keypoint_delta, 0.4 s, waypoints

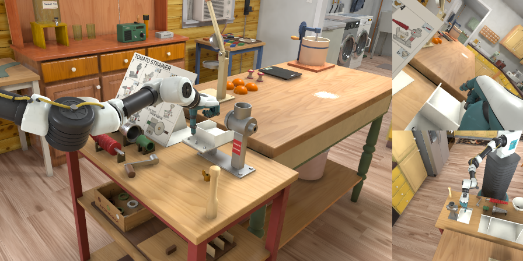R 49 470 1053, 18 95 26, 63 -31 71, 71, tips 15 -12 123, 15 106 124, 7 43 75, -10 40 66, -22 39 60. Base. Camera 620, 2 43 90, 100 -4 0

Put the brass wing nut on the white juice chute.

R491498501511492504475514476t501518502i500484502m500500500l501500500 B500500500
